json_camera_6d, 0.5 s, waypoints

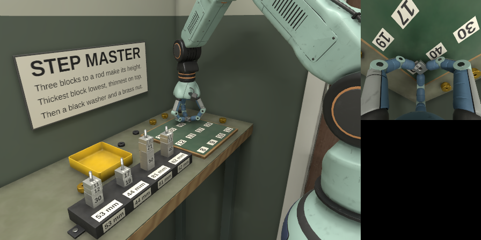R 23 0 922, 1 92 38, -96 -10 26, 26, tips 0 -22 132, 17 10 131, -18 10 132. Base. Camera 354, -1 -92 -38
{"arm": {"position": [0.023, 0.000, 0.922], "rotation": [-0.282, 0.369, -0.885, -0.959, -0.103, 0.263], "gripper": 0.026, "thumb": [0.000, -0.022, 0.132], "index": [0.017, 0.010, 0.131], "middle": [-0.018, 0.010, 0.132]}, "base": [0.000, 0.000, 0.000]}

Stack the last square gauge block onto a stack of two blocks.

{"arm": {"position": [0.003, -0.023, 0.857], "rotation": [-0.286, 0.366, -0.886, -0.958, -0.102, 0.268], "gripper": 0.011, "thumb": [0.000, -0.020, 0.131], "index": [0.014, 0.009, 0.130], "middle": [-0.014, 0.008, 0.130]}, "base": [0.000, 0.000, 0.000]}
